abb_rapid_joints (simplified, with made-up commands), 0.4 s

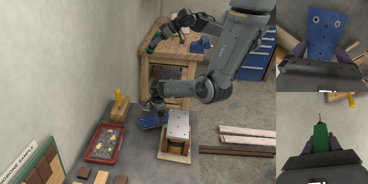R joints 11 12 -33 112 -15 -65 30, 532 -14 1214, 68 32 -66, -43 90 0, 46. L joints 3 3 -24 65 -5 -67 -90, 383 132 851, 1 4 -100, 88 -47 0, 94. Torso joints 725. Base. Camera -82 817 1564, 55 -63 -55, -75 -66 0
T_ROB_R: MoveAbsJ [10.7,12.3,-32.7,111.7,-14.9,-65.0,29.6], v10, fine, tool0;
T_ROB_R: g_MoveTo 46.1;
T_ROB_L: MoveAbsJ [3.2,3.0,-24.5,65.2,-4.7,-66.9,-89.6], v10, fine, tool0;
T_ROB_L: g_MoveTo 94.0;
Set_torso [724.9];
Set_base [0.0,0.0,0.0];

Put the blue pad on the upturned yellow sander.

T_ROB_R: MoveAbsJ [10.7,12.2,-32.7,111.8,-15.0,-65.0,29.6], v10, fine, tool0;
T_ROB_R: g_MoveTo 36.3;
T_ROB_L: MoveAbsJ [4.1,2.5,-24.4,63.4,-4.9,-67.2,-89.7], v20, fine, tool0;
